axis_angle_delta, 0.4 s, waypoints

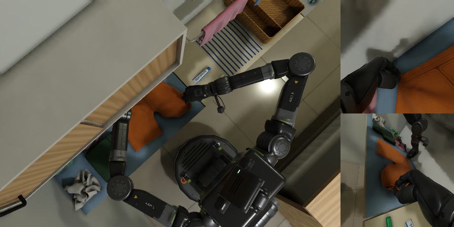R 430 -164 54, 9 12 -99, 60 79 14, 0, tips 17 46 120, 21 60 126, 4 57 125, -13 54 122, -28 54 109. L 696 102 22, 1 0 -100, -100 4 -1, 0, tips 16 -46 122, 19 -57 126, 4 -53 124, -13 -49 121, -28 -51 110. Base. Camera 361 56 1179, 8 -9 -99, -71 -70 0

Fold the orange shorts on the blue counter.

right position: -0.1 -0.1 -0.2; rotation: -0.49 0.87 0.06 0.6; thumb: 0.1 1.8 -0.9; index: -0.2 -1.8 -0.7; middle: 0.1 -0.6 -0.3; ring: 0.0 0.0 -0.1; little: 0.0 0.0 0.0
left position: 0.0 -0.3 -0.2; rotation: 0.10 0.98 -0.15 0.4; thumb: 0.3 -2.0 -1.1; index: 0.0 2.0 -0.8; middle: 0.0 0.6 -0.3; ring: 0.0 0.0 0.0; little: 0.0 0.0 0.0
base: 0.0 0.0 0.0
